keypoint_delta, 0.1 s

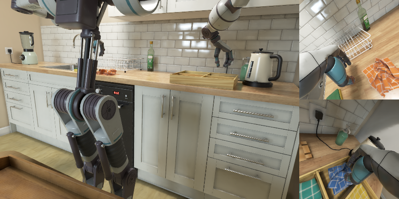R 504 90 1359, 1 100 -1, 100 -1 9, 28, tips 22 34 153, 30 82 155, 6 82 154. L -441 54 1723, -1 100 0, -47 0 -88, 45, tips 22 -25 153, 30 -91 154, 5 -91 155. Base. Camera 1128, 1 25 97, 100 -3 0

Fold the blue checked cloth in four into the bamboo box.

R494504502504500495493500506t500499500i500501500m500500500 L500501500497501496501501504t500500500i500500500m500500500 B500500500
